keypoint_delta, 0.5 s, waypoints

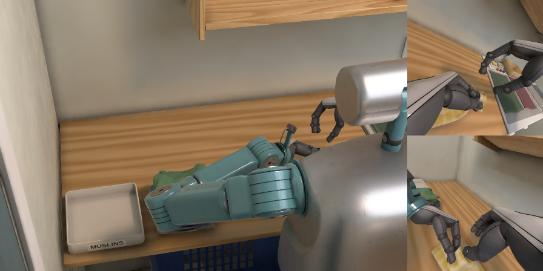R 338 1039 1261, -29 92 -26, -59 5 81, 36, tips 15 21 124, 21 72 125, 4 72 125. L 334 1090 1221, 95 31 -3, 11 -42 -90, 0, tips 16 -43 125, 22 -55 127, 5 -44 124. Base. Camera 1234, 1 64 77, 100 -1 0

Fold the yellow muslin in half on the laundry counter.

R540488511473496502475489514t500500500i500500500m500501500 L488476501492519495493516496t504463481i497528486m500509494
